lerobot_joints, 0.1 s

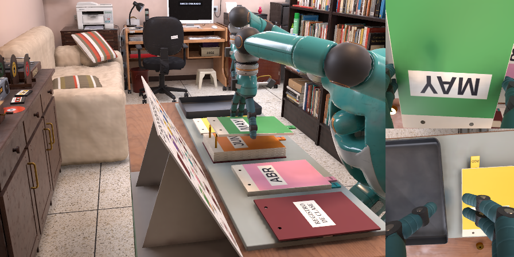R joints 119 101 -62 122 117 -103 -31, 392 -311 139, 0 0 -100, 10 99 0, 36, tips 0 -27 145, 12 26 147, -12 26 147. L joints 136 45 -82 90 -69 91 159, 494 4 104, 0 -1 -100, 10 99 0, 126, tips 0 81 142, 12 -80 143, -12 -80 143. Torso joints 358. Base. Camera 932 1011 488, -26 -90 -34, -96 27 0
{"right_j1.pos": 119.4, "right_j2.pos": 100.8, "right_j3.pos": -62.2, "right_j4.pos": 121.7, "right_j5.pos": 116.6, "right_j6.pos": -102.8, "right_j7.pos": -30.9, "right_grip.pos": 28, "right_thumb_x.pos": 0.0, "right_thumb_y.pos": -27.1, "right_thumb_z.pos": 145.1, "right_index_x.pos": 11.5, "right_index_y.pos": 25.5, "right_index_z.pos": 146.7, "right_middle_x.pos": -11.5, "right_middle_y.pos": 26.0, "right_middle_z.pos": 146.8, "left_j1.pos": 136.2, "left_j2.pos": 44.8, "left_j3.pos": -82.3, "left_j4.pos": 90.3, "left_j5.pos": -69.0, "left_j6.pos": 90.8, "left_j7.pos": 159.2, "left_grip.pos": 100, "left_thumb_x.pos": 0.0, "left_thumb_y.pos": 81.0, "left_thumb_z.pos": 141.6, "left_index_x.pos": 11.5, "left_index_y.pos": -80.3, "left_index_z.pos": 142.8, "left_middle_x.pos": -11.5, "left_middle_y.pos": -80.3, "left_middle_z.pos": 142.9, "t1.pos": 358.3, "forward.pos": 0.0, "left.pos": 0.0, "turn_left.pos": 0.0}

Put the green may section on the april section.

{"right_j1.pos": 119.4, "right_j2.pos": 100.7, "right_j3.pos": -62.2, "right_j4.pos": 121.7, "right_j5.pos": 116.6, "right_j6.pos": -102.9, "right_j7.pos": -30.9, "right_grip.pos": 28, "right_thumb_x.pos": 0.0, "right_thumb_y.pos": -26.9, "right_thumb_z.pos": 145.1, "right_index_x.pos": 11.5, "right_index_y.pos": 25.4, "right_index_z.pos": 146.7, "right_middle_x.pos": -11.5, "right_middle_y.pos": 26.6, "right_middle_z.pos": 147.1, "left_j1.pos": 134.5, "left_j2.pos": 52.7, "left_j3.pos": -81.9, "left_j4.pos": 97.0, "left_j5.pos": -69.2, "left_j6.pos": 90.9, "left_j7.pos": 157.8, "left_grip.pos": 100, "left_thumb_x.pos": 0.0, "left_thumb_y.pos": 68.9, "left_thumb_z.pos": 146.3, "left_index_x.pos": 11.5, "left_index_y.pos": -71.7, "left_index_z.pos": 146.4, "left_middle_x.pos": -11.5, "left_middle_y.pos": -68.4, "left_middle_z.pos": 147.6, "t1.pos": 358.3, "forward.pos": 0.0, "left.pos": 0.0, "turn_left.pos": 0.0}
